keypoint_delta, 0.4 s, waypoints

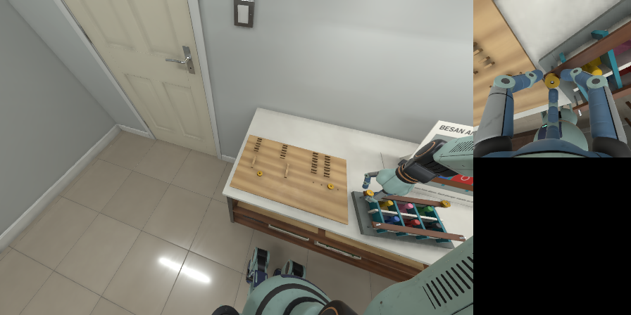R 520 589 214, 0 100 0, 28 0 -96, 34, tips 0 -25 146, 22 12 146, -20 14 146. Base. Head 19 58. Camera 1473, 0 84 54, 100 0 0

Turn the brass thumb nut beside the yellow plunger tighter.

R500501501493499492507499507t500501500i499500500m499497500 B500500500
